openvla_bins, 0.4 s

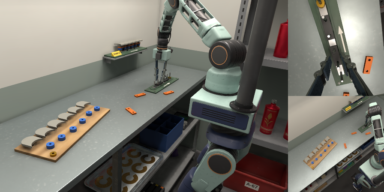R 100 -116 1531, -6 92 38, 86 24 -45, 31. Base. Camera 531, 6 -92 -38

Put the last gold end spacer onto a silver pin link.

103 127 75 128 128 128 56 128 128 128
